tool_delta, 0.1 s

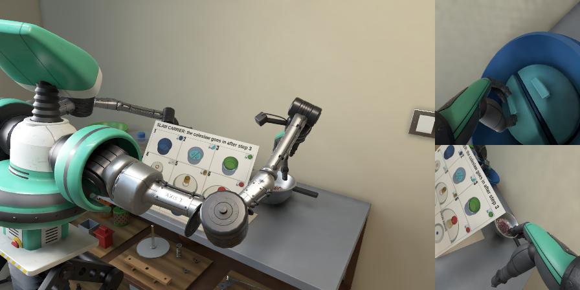R 202 391 883, 0 100 0, -4 0 100, 96, tips 15 -12 123, 21 106 124, 4 106 125, -12 107 122, -28 104 102. L -159 566 1394, -19 98 9, -45 0 -89, 38, tips 15 -19 124, 24 -76 125, 6 -68 125, -10 -43 56, -22 -42 51. Base. Camera 617, 2 35 94, 100 -5 0

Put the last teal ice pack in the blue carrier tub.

R500500500t500500500i500500500m500500500r500500500l500500500 L503501509499501500485t502487498i498512498m500500499r500501500l500500500 B500500500
